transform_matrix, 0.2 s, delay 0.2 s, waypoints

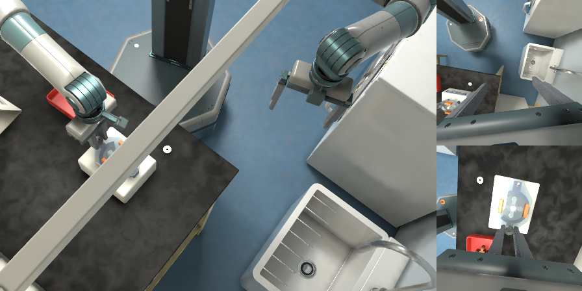R 668 18 130, 0 0 -100, 96 -29 0, 24. L 503 488 335, 1 0 -100, 0 100 0, 128. Camera 1070 331 1282, -40 0 -92, -30 94 13
right matrix: 0.291 0.957 0.004 0.668 0.957 -0.291 -0.004 0.018 -0.002 0.005 -1.000 0.130; gripper: 0.024
left matrix: -1.000 0.000 0.005 0.503 0.000 1.000 -0.001 0.488 -0.005 -0.001 -1.000 0.335; gripper: 0.128

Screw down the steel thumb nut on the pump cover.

right matrix: 0.973 0.229 -0.003 0.668 0.229 -0.973 -0.006 0.018 -0.004 0.006 -1.000 0.130; gripper: 0.014
left matrix: -1.000 -0.001 -0.002 0.504 -0.001 1.000 -0.001 0.488 0.002 -0.001 -1.000 0.335
